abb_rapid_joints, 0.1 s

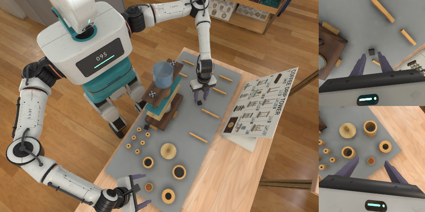R joints 95 32 -119 59 127 -54 -51, 634 -200 114, 17 36 -92, 91 -42 0, 100. L joints 92 69 -114 106 -99 57 15, 461 348 66, 19 -8 -98, 41 91 0, 46. Torso joints 388. Base. Camera 668 -91 970, -34 23 -91, 64 77 -5
T_ROB_R: MoveAbsJ [95.0,31.7,-118.7,59.5,127.1,-53.8,-51.2], vmax, fine, tool0;
T_ROB_R: g_MoveTo 100.1;
T_ROB_L: MoveAbsJ [92.5,68.7,-114.3,105.6,-98.5,57.2,15.0], vmax, fine, tool0;
T_ROB_L: g_MoveTo 46.2;
Set_torso [388.2];
Set_base [0.0,0.0,0.0];

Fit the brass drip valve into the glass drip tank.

T_ROB_R: MoveAbsJ [93.2,31.0,-118.4,58.9,126.4,-52.2,-51.2], vmax, fine, tool0;
T_ROB_R: g_MoveTo 60.1;
